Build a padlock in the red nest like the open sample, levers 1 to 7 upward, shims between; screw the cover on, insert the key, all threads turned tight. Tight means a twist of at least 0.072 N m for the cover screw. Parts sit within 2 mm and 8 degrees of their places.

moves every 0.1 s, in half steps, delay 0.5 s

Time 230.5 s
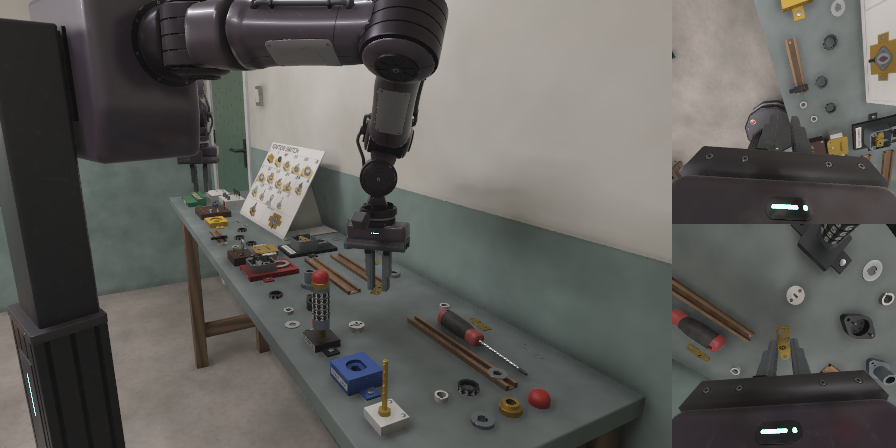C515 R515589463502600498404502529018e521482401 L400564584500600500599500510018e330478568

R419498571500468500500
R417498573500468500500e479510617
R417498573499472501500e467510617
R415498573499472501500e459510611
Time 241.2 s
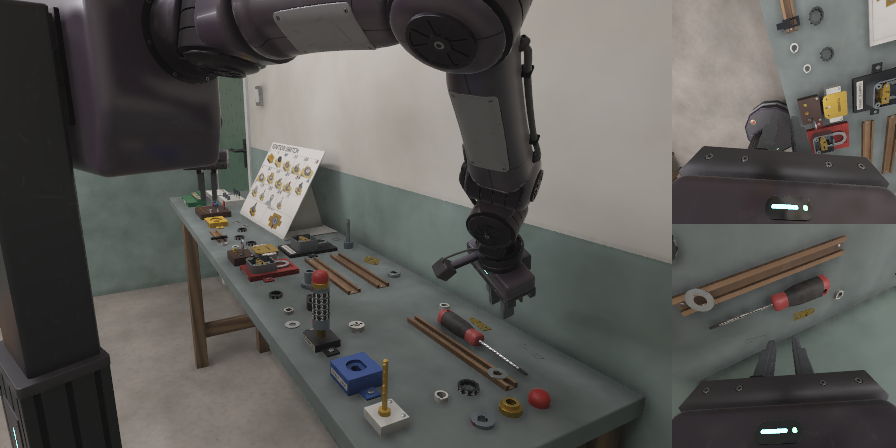C515 R569585429526584548467461586023e522481343 L414563550500600501599500512018e344478534

hold
hold
hold
R497498503
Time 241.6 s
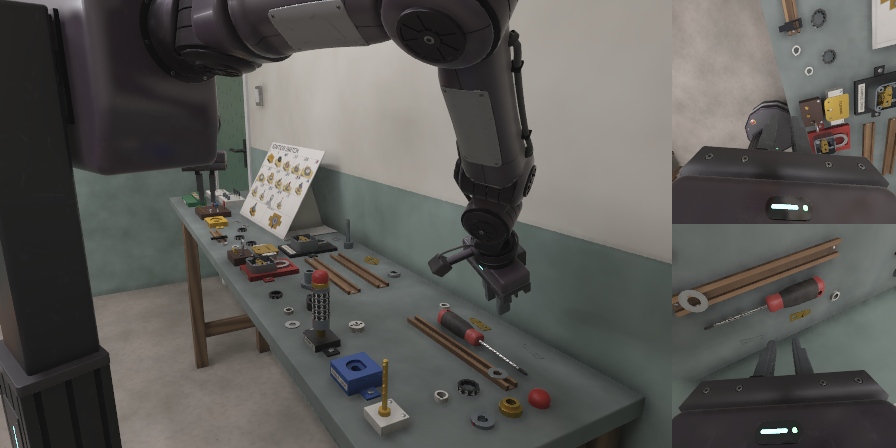C515 R568585431526584547467462586023e522481343 L413564552500600500599500512018e344478534

R497498500
R506504494
R516512491
R527522485
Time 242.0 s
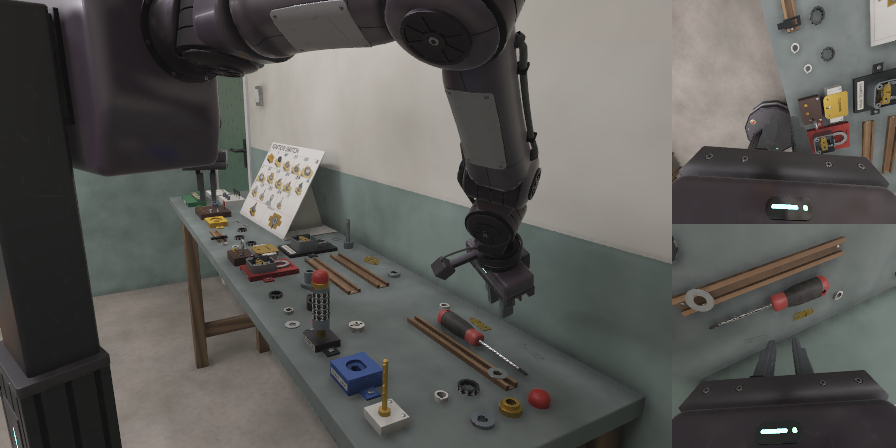C515 R568585430526584548467461586023e522481343 L414564551500600500599500512018e344478534

R539532480
R542534480
R537528484
R526520487
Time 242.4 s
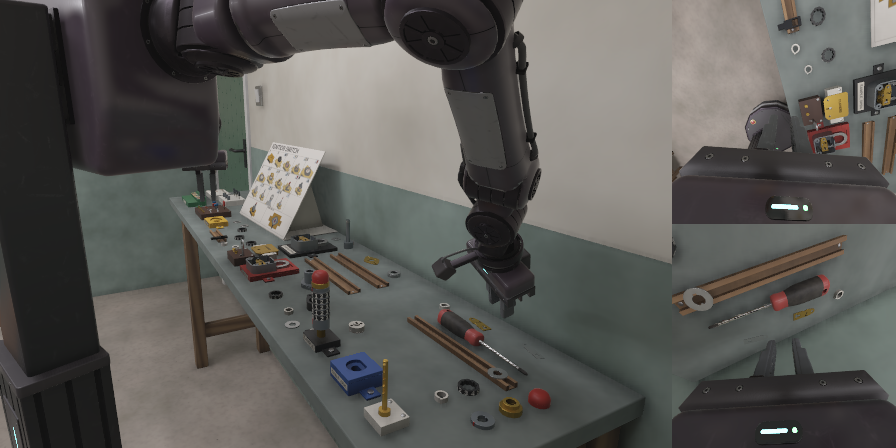C515 R569586430526584548467462586023e522481343 L413564551500600500599500512018e344478534

R513512490
R506504494
hold
hold
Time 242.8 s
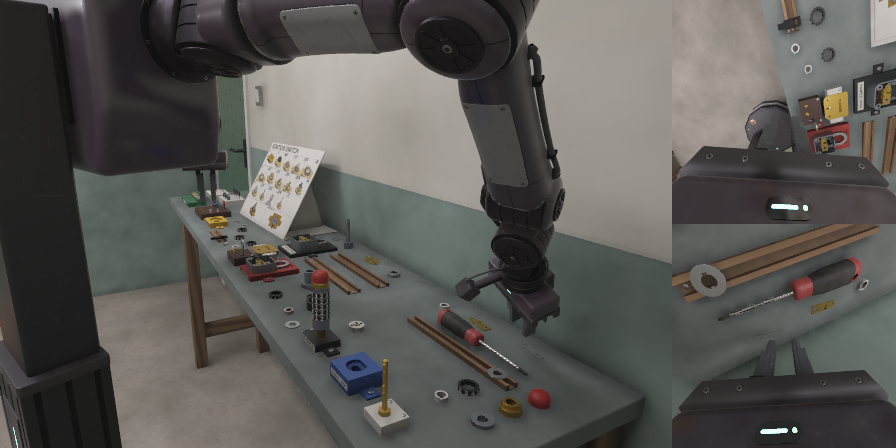C515 R579594426526584548467461586023e526483348 L414564551500600500599500512018e344478534

R497498500
hold
hold
hold
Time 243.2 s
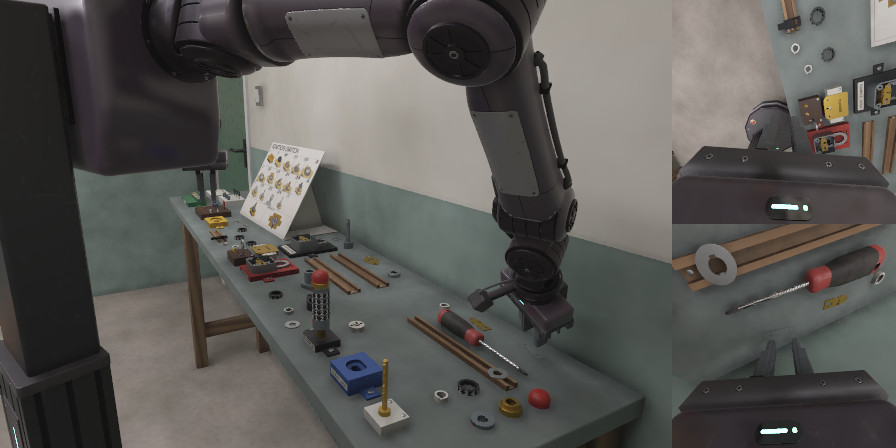C515 R581595424526584548467461586023e527483350 L414564551500600500599500512018e344478534

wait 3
R501508504
R504520510
R505522511
R505518509
R503512506
R500506503
R499502501
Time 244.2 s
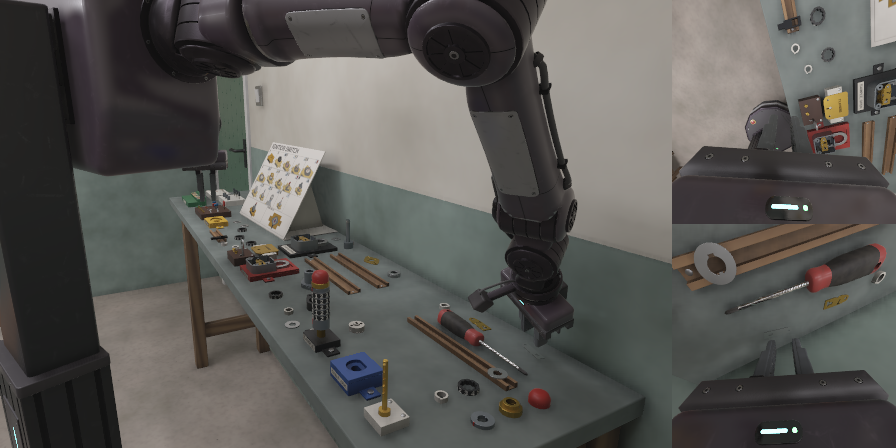C515 R581597425526584548467462586023e529485352 L413564551500600500599500512018e344478534

hold
hold
hold
R500502489
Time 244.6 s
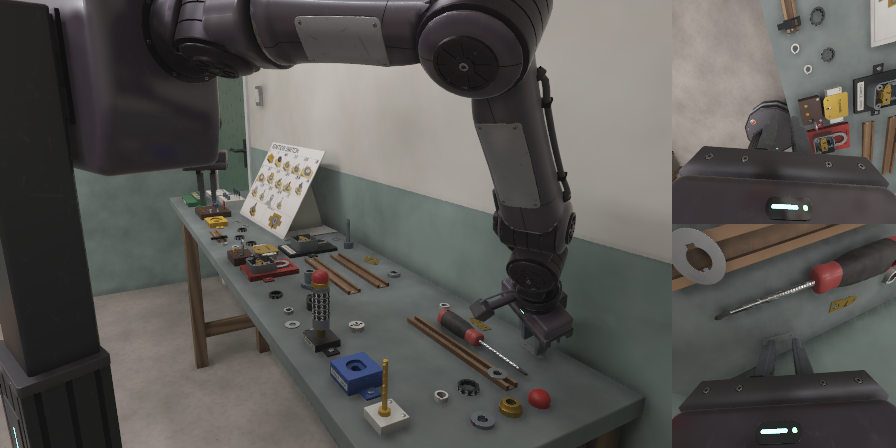C515 R583601427526584548467461586023e530486354 L414564551500600500599500512018e344478534

R502502476
R507502458500502500503
R507502449
R509502442
R507502444
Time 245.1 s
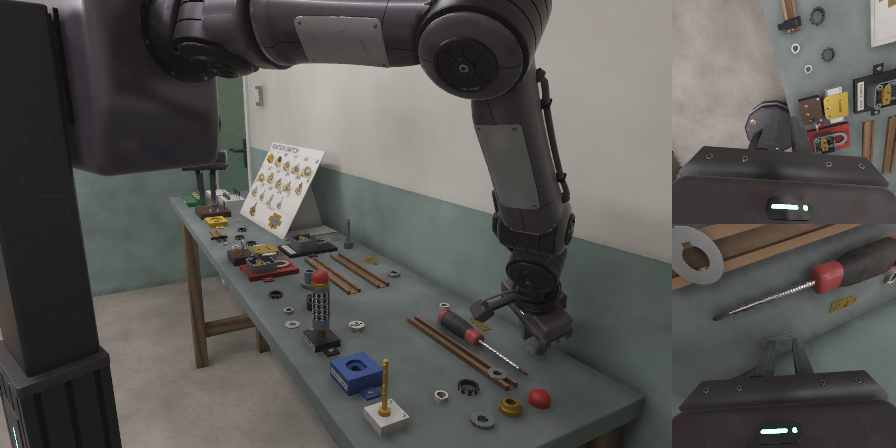C515 R583601427526584548467461586022e531486355 L413564551500600500599500512018e344478534

R510504446
R510504446
R508504451
R504504466
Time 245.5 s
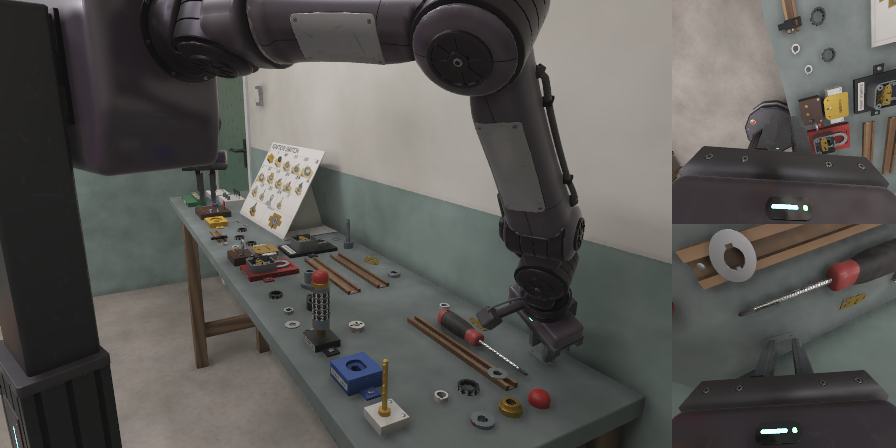C515 R584601419527584548467461586022e528485351 L413564551500600500599500512018e344478534

R501504477
hold
hold
R499486493
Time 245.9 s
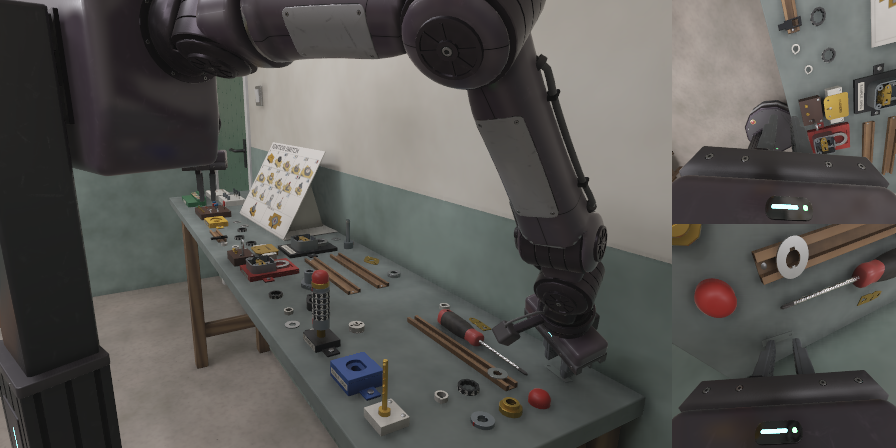C515 R587601408527583548467461586024e526484348 L413564551500600500599500512018e344478534

R499466493497500500500
R494452506496494496500
R486454511492486491500
R483462517484468480500
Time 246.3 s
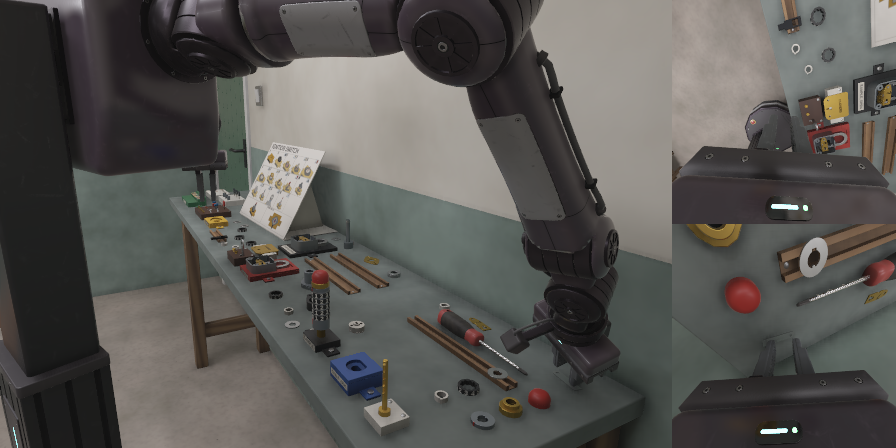C515 R587601406527583549467460586024e526484347 L413564551500600500599500512018e344478534

R483472519477448470500
R481482521471436464500
R478486521466430461500
R478490521463428461500
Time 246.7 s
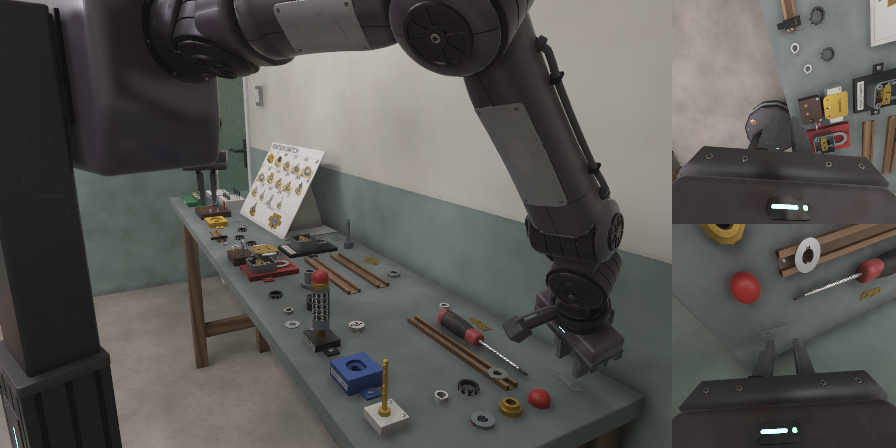C515 R587595405527584547465463586025e523481343 L414564551500600500599500512018e344478534

R480492519464426462500
R480494519463424464500
R480494516461424465500
R480494516461424468500
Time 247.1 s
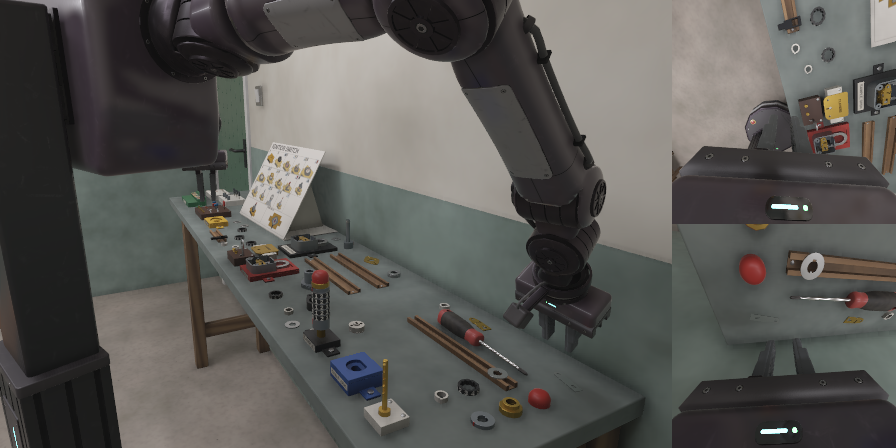C515 R583589409528586543431487572025e520479341 L413564551500600500599500512018e344478534

R483494517460424469500
R483494514458422471500
R484494515458422473500
R484494515458422473500
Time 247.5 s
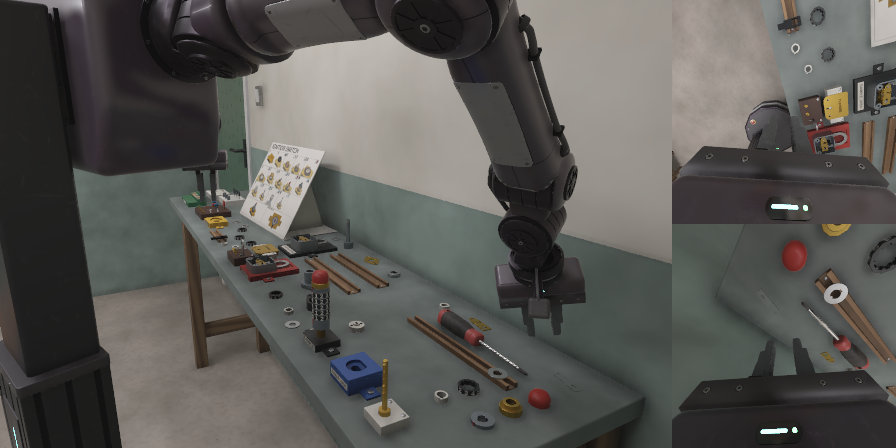C515 R578587414532588534405529513025e521479341 L414564551500600500599500512018e344478534

R483494514458422476500
R483494514457422478500
R483494514455422479500
R483496514455422482500
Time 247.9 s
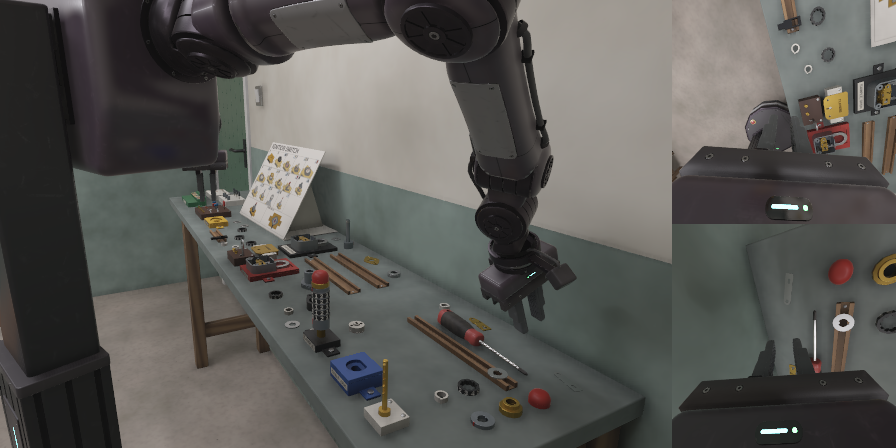C515 R575586417535590527421543456025e522480343 L414564551500600500599500512018e344478534

R485494514458426485500e521506525
R490496507475454491500e515500519
R497496500492486497500
hold
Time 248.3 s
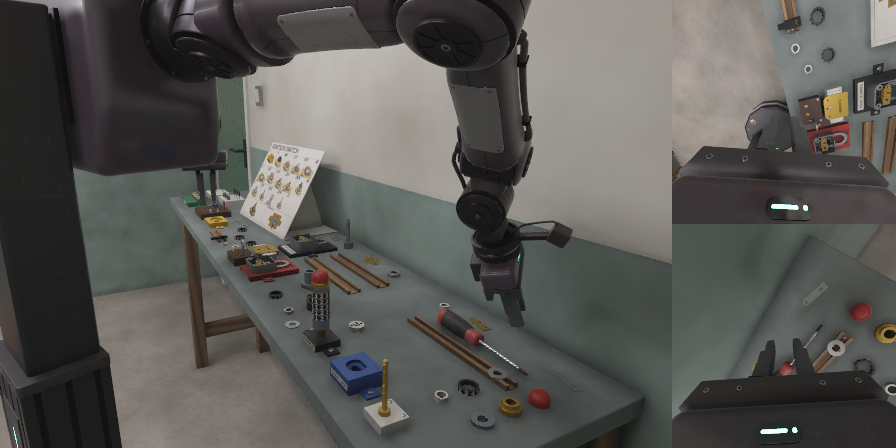C515 R572585421538591519470531410025e525481346 L414564551500600500599500512018e344478534

hold
hold
hold
R493498507482466495500
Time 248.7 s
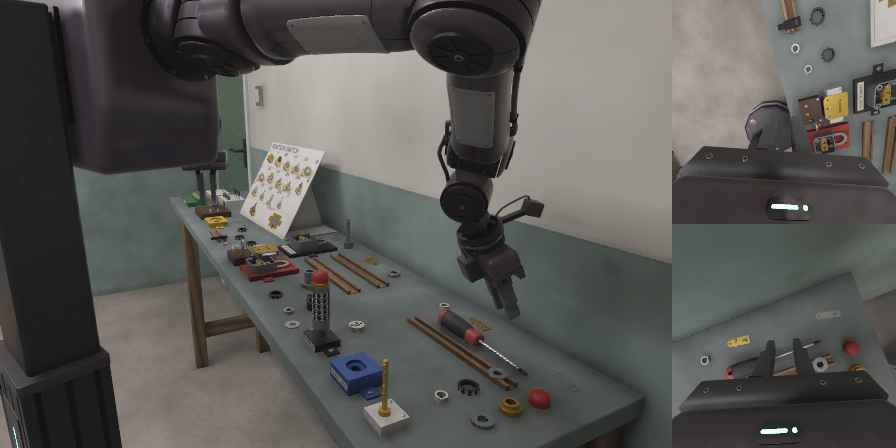C515 R569584423540591512521504402025e528482350 L414564551500600500599500512018e344477534

R487496512461432490500
R484494515454422489500
R484494515452422490500
R483494514452420493500
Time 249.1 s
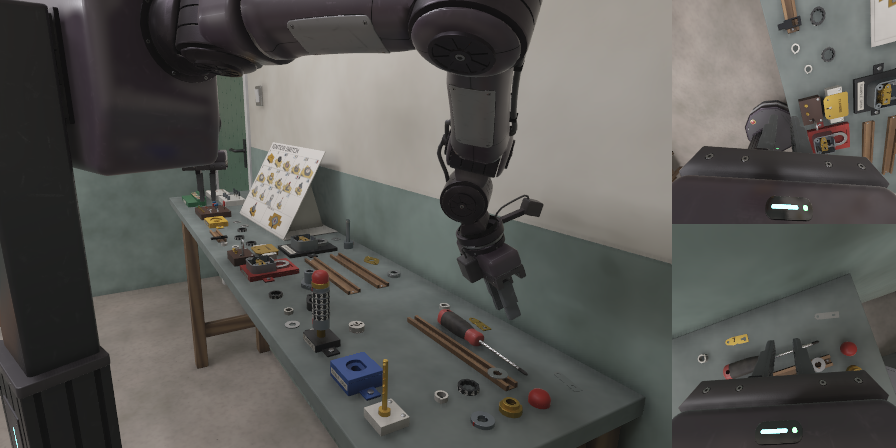C515 R569584423540591512521504402025e528482350 L413564551500600500599500512018e344478534

R484492512452420496500
R484492512451422497500e526500547
R483494514451424497500e527498554
R484494515450424500500e523500556
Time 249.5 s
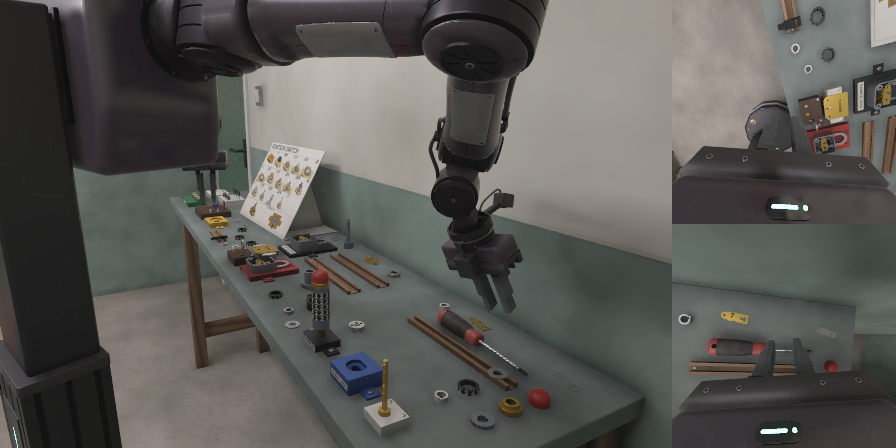C515 R566583426542591504568472432025e532484356 L414564551500600500599500512018e344478534

R483494514450424503500e521496554
R480494514450424506500e517498558
R481492515449424507500e517498561
R480494516450424509500e512494565
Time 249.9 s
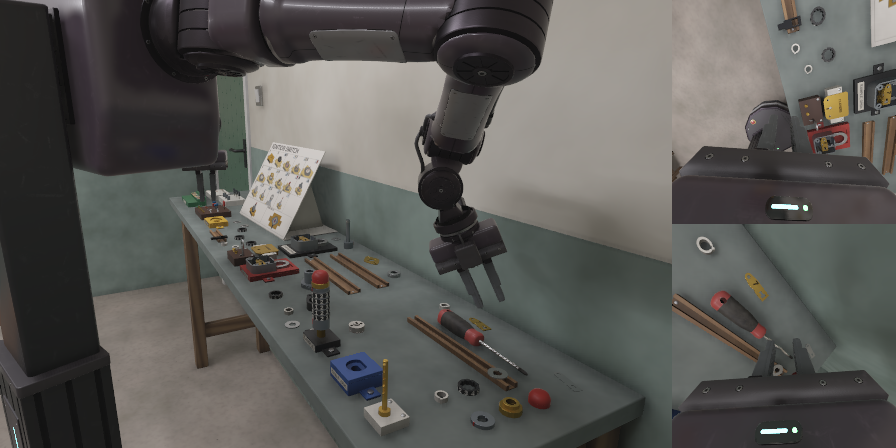C515 R563582429543590497589457488025e535484363 L413564551500600500599500512018e344478534

R481494518449426510500e514484575
R478492518450428511500e511468584
R478490521450428511500e505462592
R478490518453434514500e498462588
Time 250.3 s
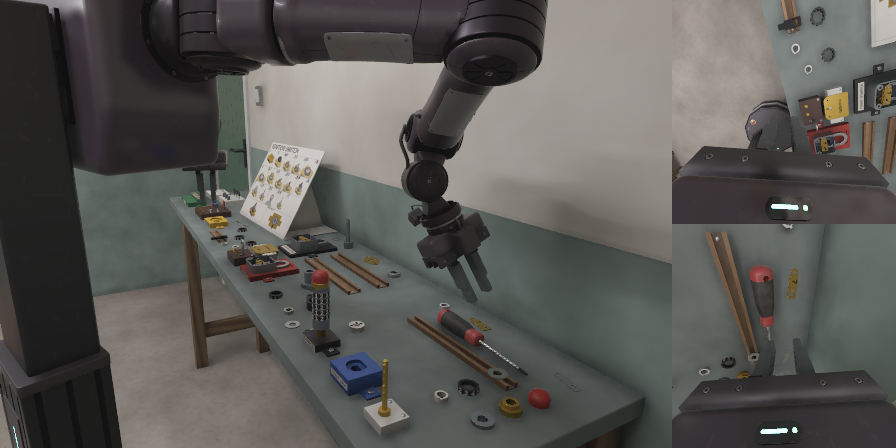C515 R559581433545588488573471562025e540483378 L413564551500600500599500512018e344478534

R480492516459442514500e491460583
R481494515467454512500e488470569
R484494512474464508500e489480552
R488494508483476505500e490488539
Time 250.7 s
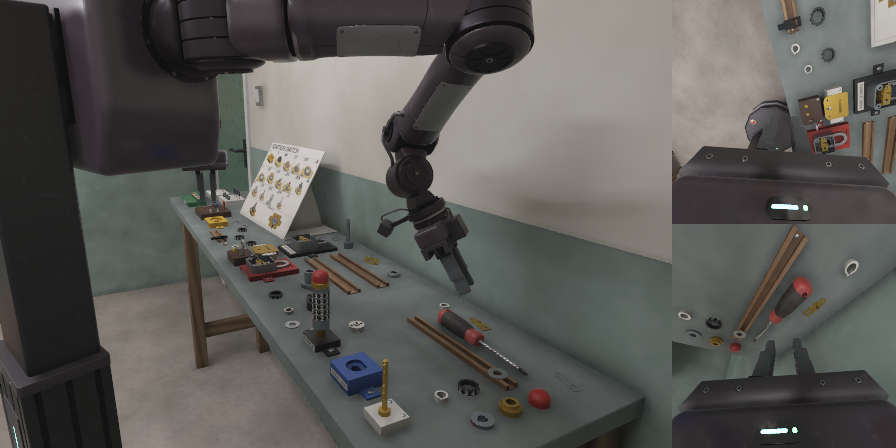C515 R555579438547586480527508596025e542477395 L413564551500600500599500512018e344478534

R493498504490488504500e492486527
R497500500494494503500
R499498499499498501500
hold
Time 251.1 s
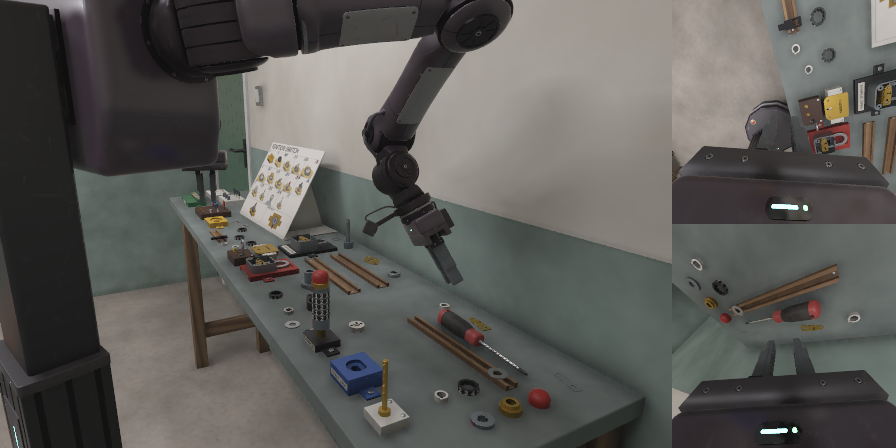C515 R551578442548584475489534593025e540470410 L413564551500600500599500512018e344478534

R500500497
hold
hold
R500500497
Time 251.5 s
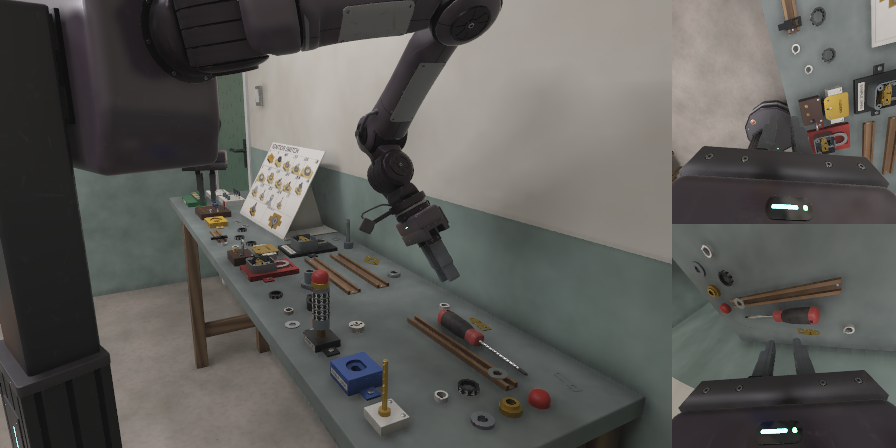C515 R550578442548584473482539590025e539468413 L413564551500600500599500512018e344478534

R502500496
hold
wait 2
B497503496
B488511485
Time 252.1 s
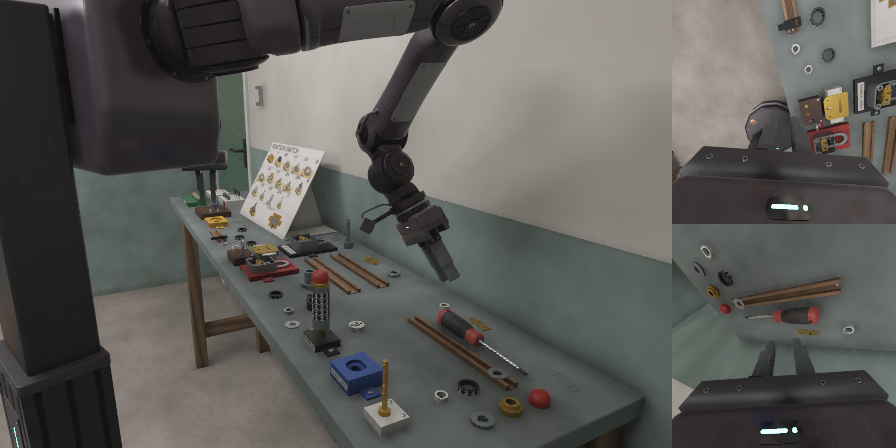C515 R550578442548584474482539590025e539468413 L413564551500600500599500512018e344478534

B477522470
B468531459
B464535455
B465533458
B472526466
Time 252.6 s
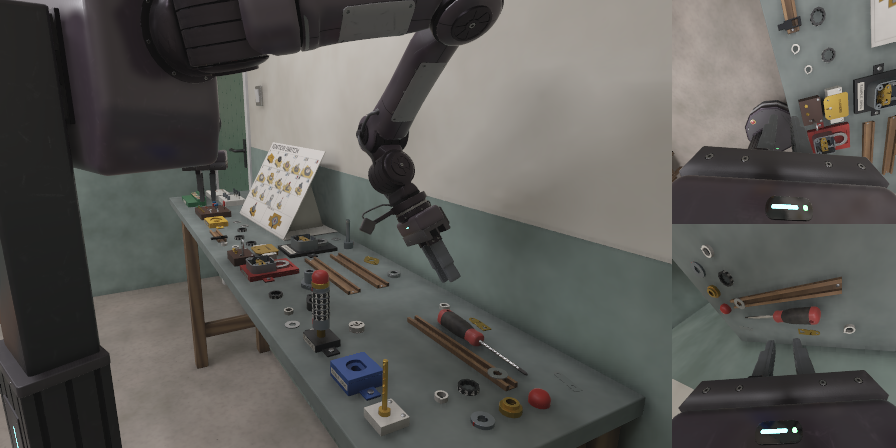C515 R550578441547584473483539591025e536468410 L414564551500600500599500511018e343478535

B484516479
hold
hold
hold
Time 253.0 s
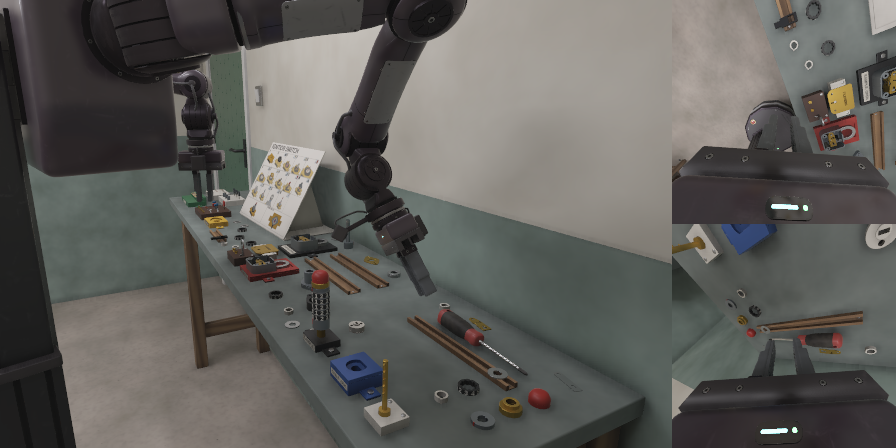C515 R534578425544584468493538592025e519468397 L411564549500600500600500500018e339478541

hold
hold
hold
hold
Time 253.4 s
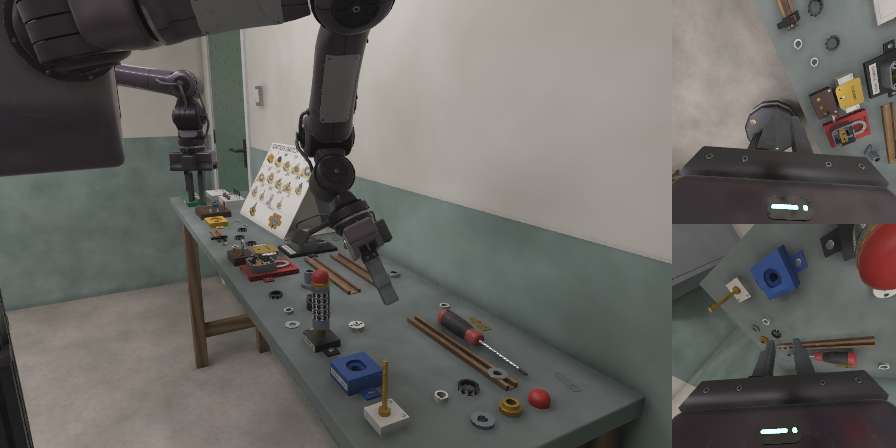C515 R522578417542584465499539592025e506469390 L408564550500600500600500493018e338478546

hold
hold
hold
R506500494506512494500
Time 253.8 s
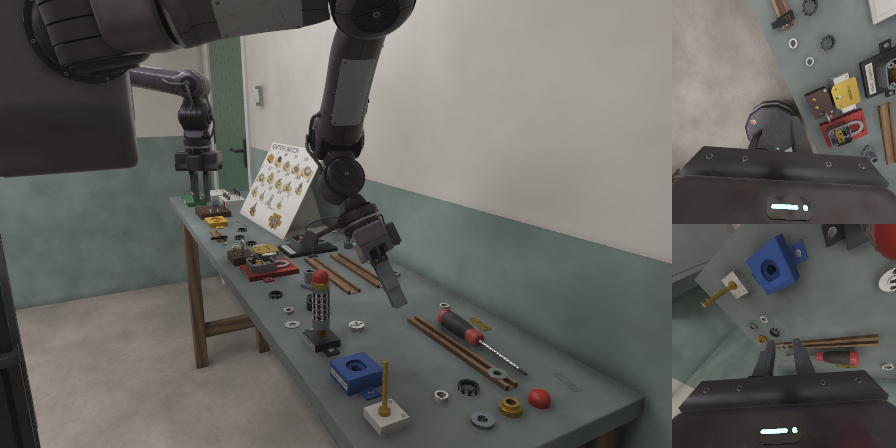C515 R523578417542584465499539592025e507468390 L409564549500600500600500493018e337478545

R516500493513524490500
R526504492522542482500
R536506491529558475500
R538508491535568473500
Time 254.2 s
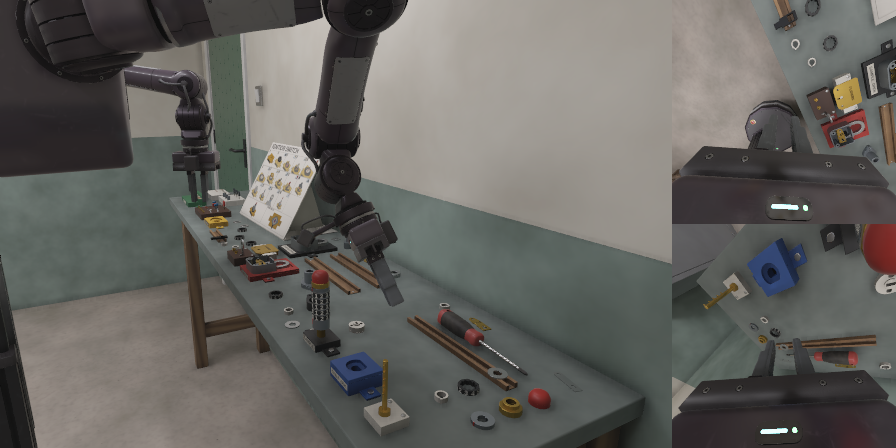C515 R523578417542584465499539592025e507468390 L409564549500600500600500493018e337478545

R538508491538574470500
R536506491539576468500
R533504491540576467500
R531504492539578466500
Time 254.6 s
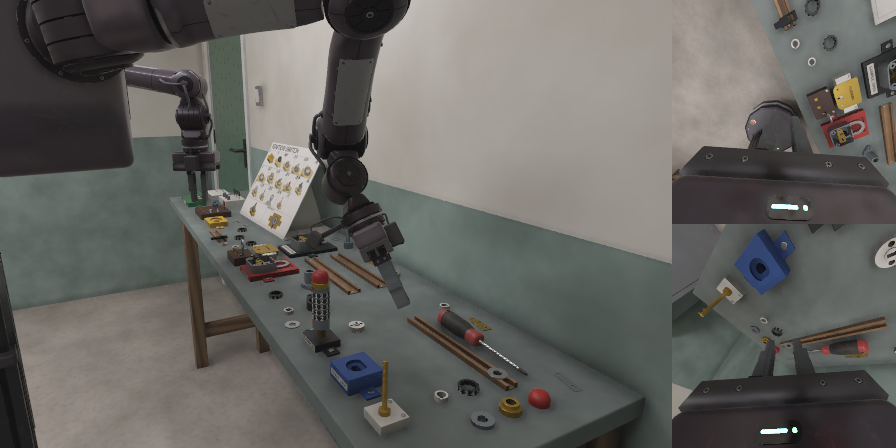C515 R528579416542584465526526593025e507471387 L408564549500600500600500493018e337478545

R528504492539578468500
R528504492540578467500
R528504492540578467500
R527506494540578467500e502514496
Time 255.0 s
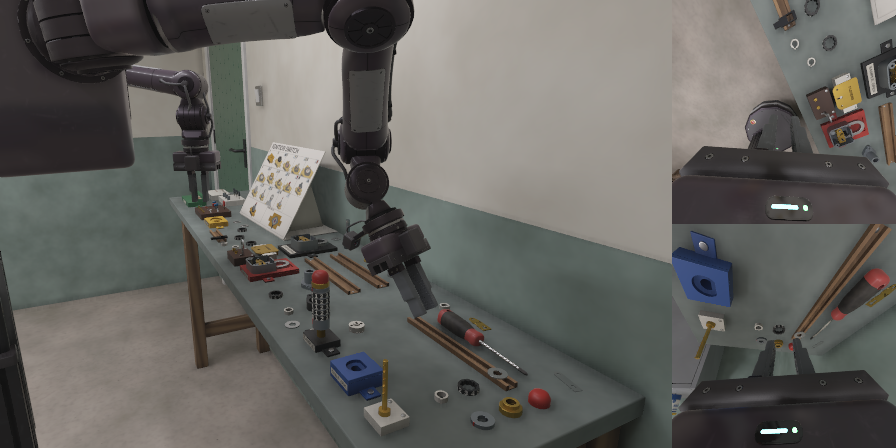C515 R536580415542584465575490566025e507475382 L409564549500600500600500493018e337478545

R527504494540578467500
R526504495539578468500
R526504492539580468500
R526504492540580467500
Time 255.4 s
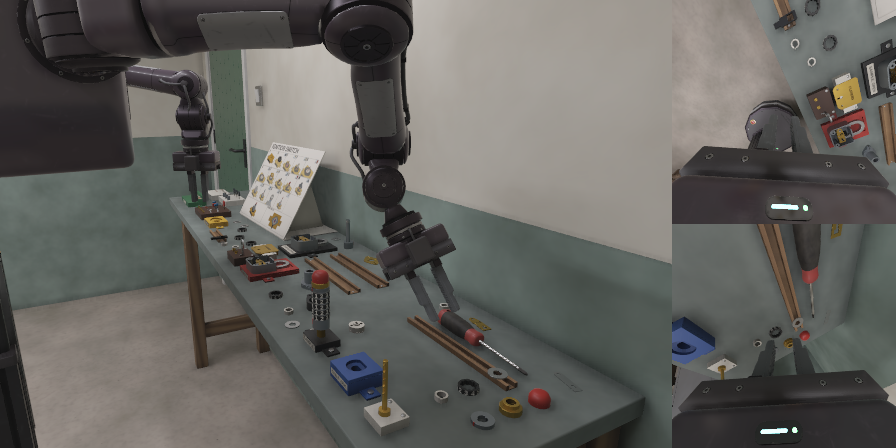C515 R543582413542584465590457505025e507479379 L409564549500600500600500493018e337478545

R526504495540578467500
R524504494539578466500
R521502493536574468500
R513500496523546481500
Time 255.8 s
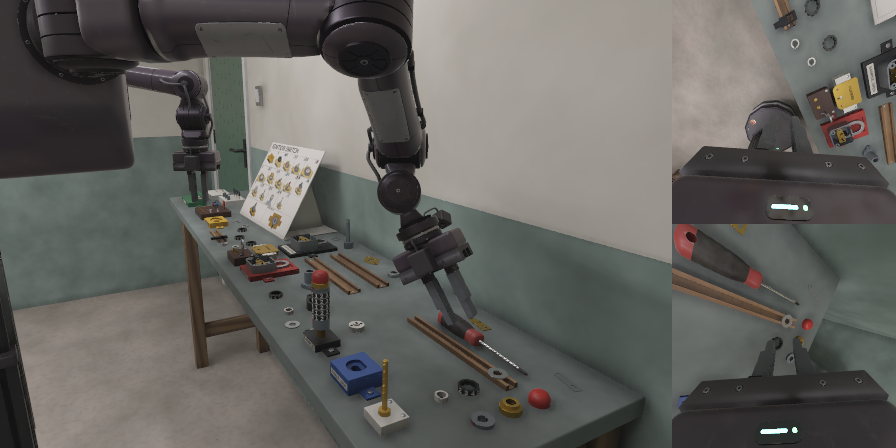C515 R549583412542584465561446442025e507482377 L409564549500600500600500493018e337478545

R504500499
hold
hold
hold
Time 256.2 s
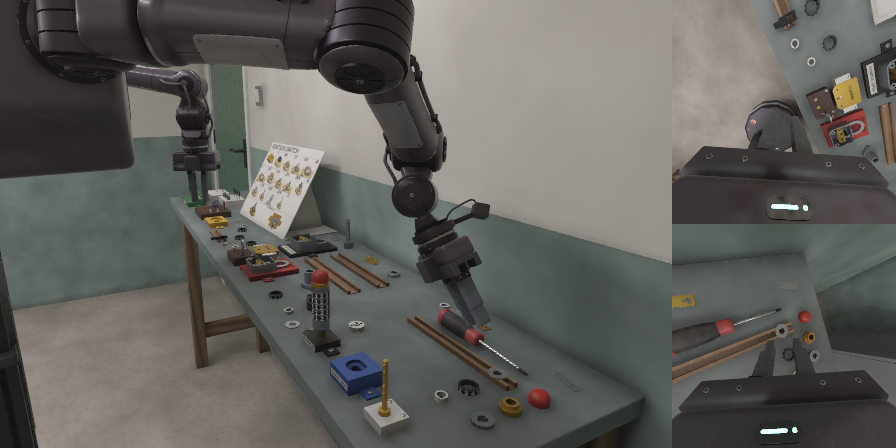C515 R555584411542584465508458409025e507486376 L409564549500600500600500493018e337478545

hold
hold
R497496500
hold
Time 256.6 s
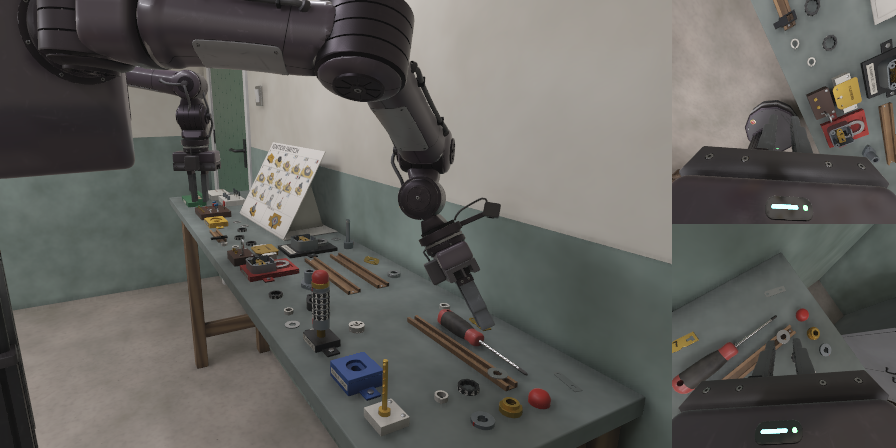C515 R557584411542584465486468406025e506487375 L409564549500600500600500493018e337478545

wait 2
R509502495519534485500e500502506
R520504492536568471500
R526504492540580467500
R524504494540580467500
R526504495540578467500
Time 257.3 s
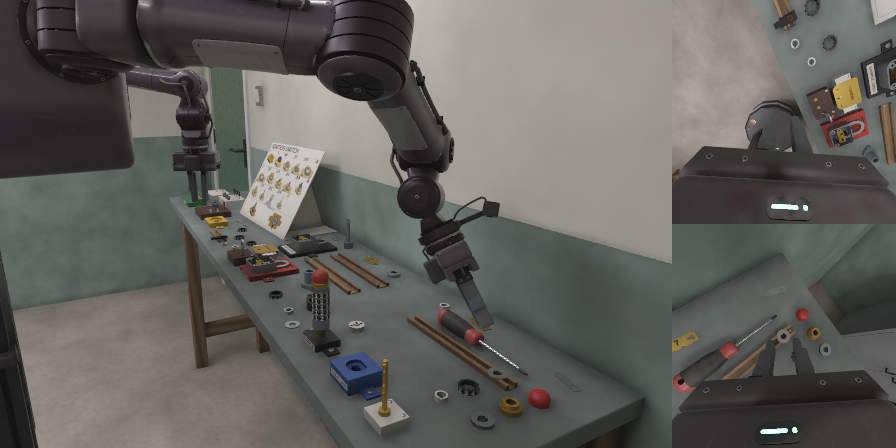C515 R556584411542584465487468406025e506487376 L409564549500600500600500493018e337478545

R527504494539578468500
R527504494539578468500
R527504494540578467500
R527504494540578467500
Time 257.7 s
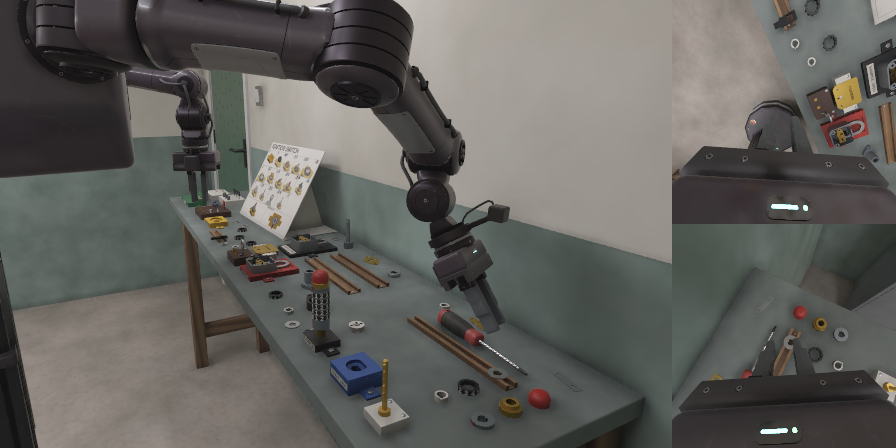C515 R562585410542584466434503425025e506490375 L409564549500600500600500493018e337478545

R528504492540578467500
R528504492540578467500e498514516
R531504492539578468500
R534506492539578468500
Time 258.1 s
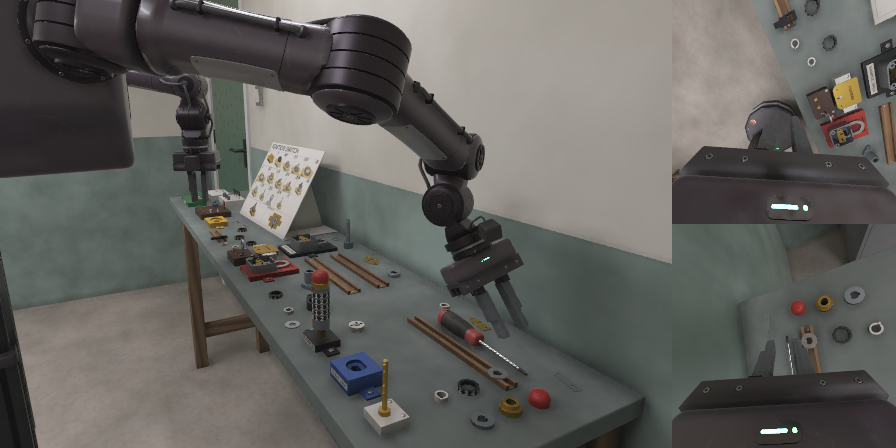C515 R567586409542584465410534473025e505493375 L409564549500600500600500493018e337478545

R533510494539576468500
R531512492536568471500
R527514494532560475500
R520518492525550479500
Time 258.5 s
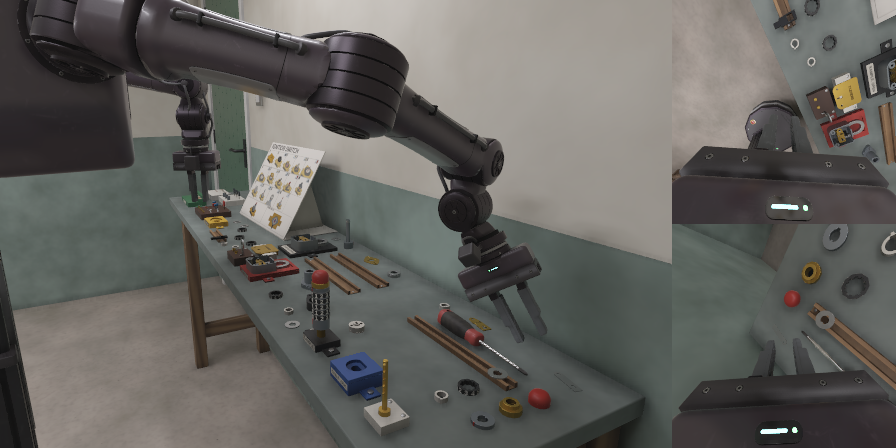C515 R574587408542584466425554539025e505497376 L409564549500600500600500493018e337478545

R511520497519538482500
R503518497510520490500
R499514499504506496500
R497508497
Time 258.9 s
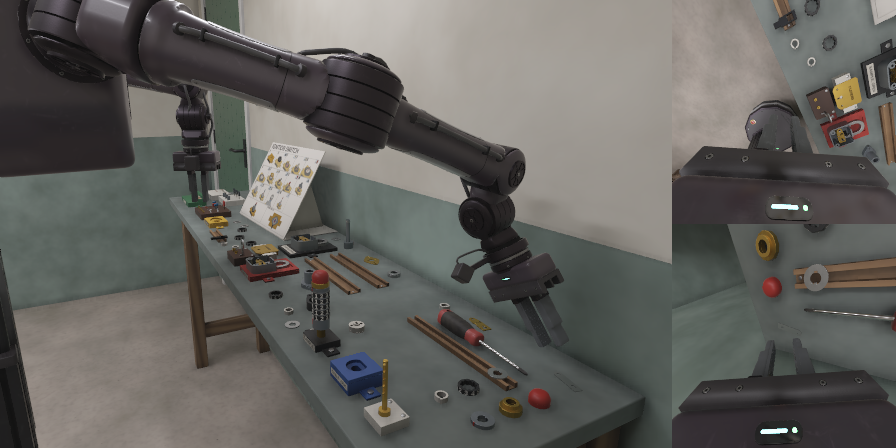C515 R582590407542584466473547584025e504502380 L409564549500600500600500493018e337478545

hold
hold
hold
hold
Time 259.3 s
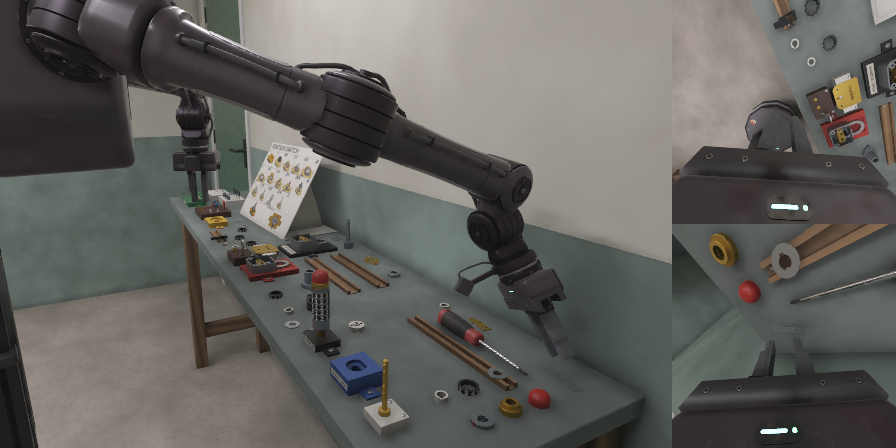C515 R585595406542584466499539592025e502505383 L409564549500600500600500493018e337478545

hold
R502508496500496500500
R507516493500494500500
R507520490500496500500
R507518490
R504514493500498500500
R502506496
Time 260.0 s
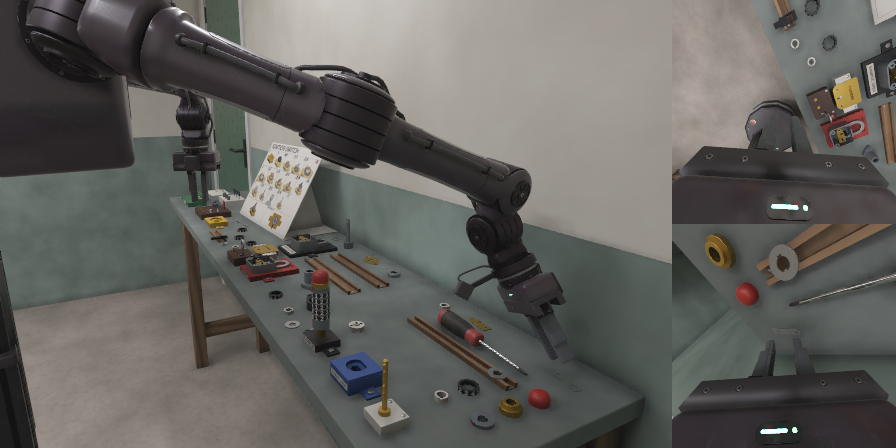C515 R585596406543584466498538592025e502506383 L409564549500600500600500493018e337478545

hold
R497502497
hold
hold
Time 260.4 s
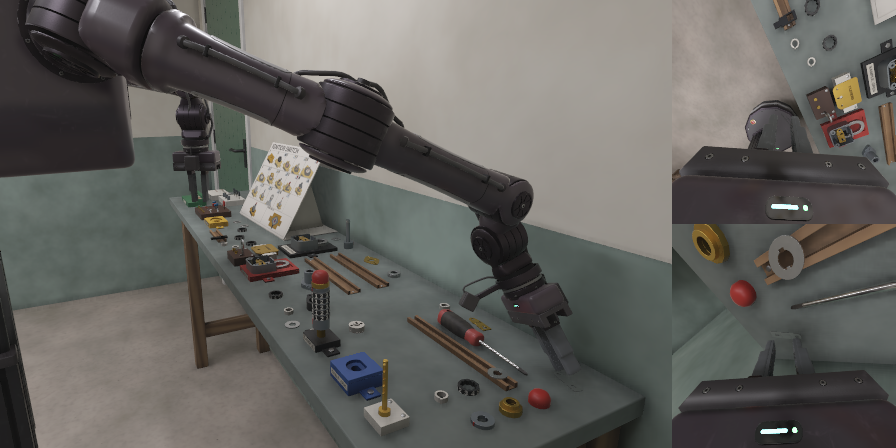C515 R587600405543584467496538592025e501508386 L409564549500600500600500493018e337478545

R494502497500490500500
R493502496500480500500
R489502494500468500500
R486502497501458501500
R483502497500452503500e499478438
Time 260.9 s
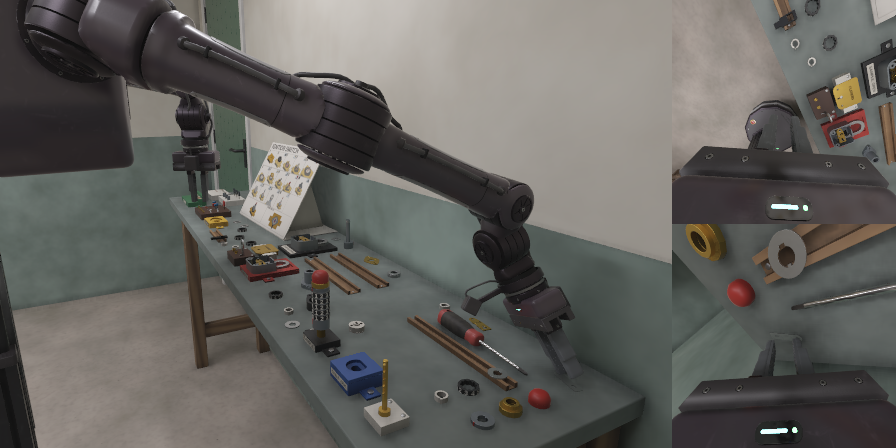C515 R587601404544584467495539592024e501508387 L409564549500600500600500493018e337478545

R484502498499450501500e497476445
R486502500500452500500e494480450
R486502500500452500500
R486502497500450500500
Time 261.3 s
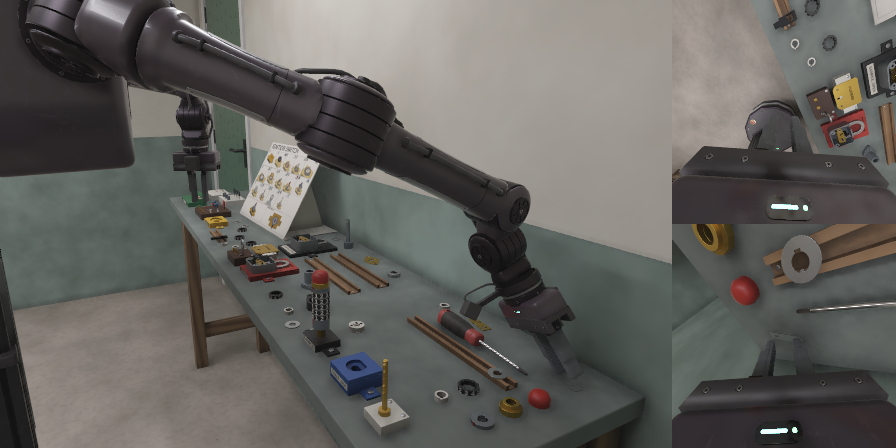C515 R586601404549584476478538590024e501506373 L409564549500600500600500493018e337478545

R486502497500450500500
R486502497500452500500
R486502497499452501500
R485502495499452501500
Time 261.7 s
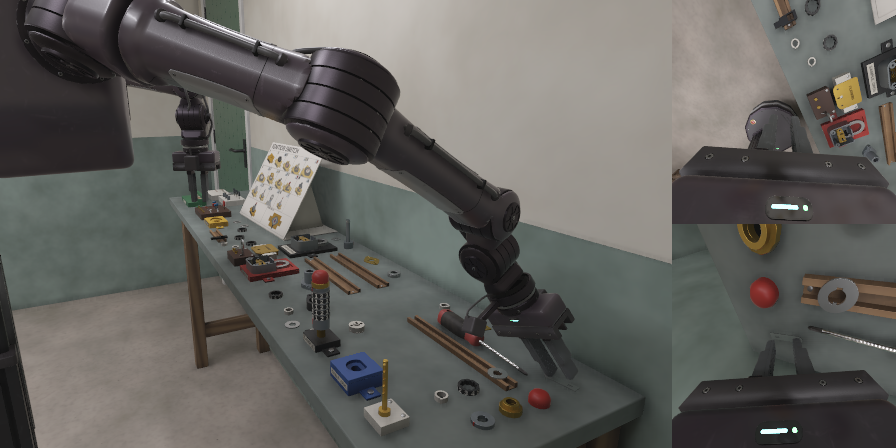C515 R584601405554584495448538576025e500501361 L409564549500600500600500493018e337478545

R485502493500454500500
R486502494500462500500
R490502496500472500500
R493502498500486500500
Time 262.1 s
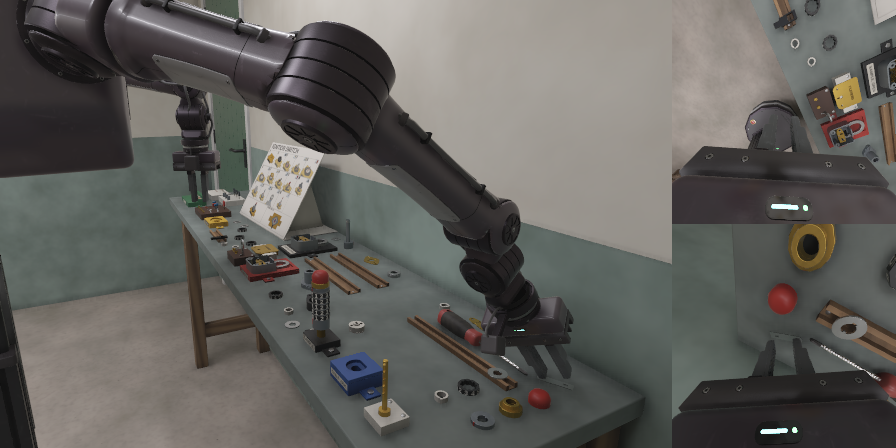C515 R581601405553584513426538556025e498498354 L409564549500600500600500493018e337478545

hold
R497502497
hold
R497500497
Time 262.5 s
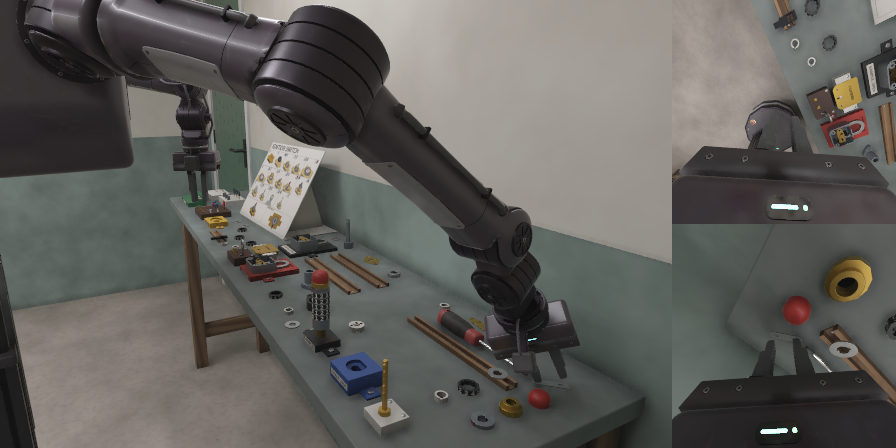C515 R579601404545584530412539526024e496496350 L409564549500600500600500493018e337478545

R497486497
R497468497499500501495
R494456500
R486456500501504501500
R479466498504514510500
